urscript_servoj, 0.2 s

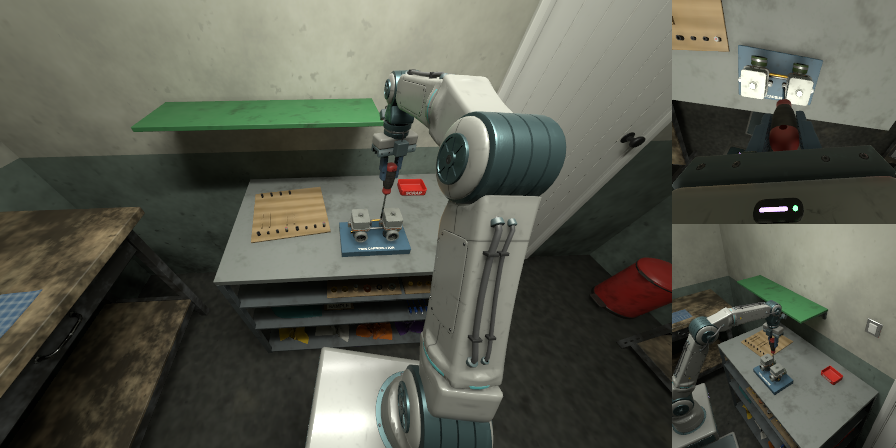R joints -3 25 9 74 -5 84 167, 588 80 293, -6 -2 -100, 43 -90 0, 31. Torso joints 509. Camera 3 161 671, 69 9 -72, 13 -99 0
servoj([-0.0460, 0.4412, 0.1638, 1.3001, -0.0799, 1.4650, 2.9078])
rq_move(183)
set_torso([0.509])

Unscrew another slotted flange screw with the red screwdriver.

servoj([-0.0474, 0.4420, 0.1618, 1.3105, -0.0794, 1.4534, 2.9194])
rq_move(203)
